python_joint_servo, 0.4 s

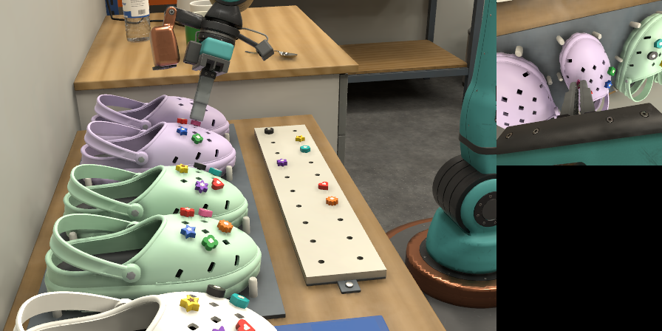R joints -22 -8 117 24 52 -12, 568 284 92, 20 43 -88, -41 85 32, 5. Camera 264 1239 446, 20 -89 -41, -98 -21 -3
arm.servo_j([-0.387, -0.133, 2.042, 0.418, 0.904, -0.203])
arm.gripper.move(0.005)

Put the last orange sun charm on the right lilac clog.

arm.servo_j([-0.539, -0.197, 2.042, 0.243, 0.998, 0.040])
arm.gripper.move(0.023)
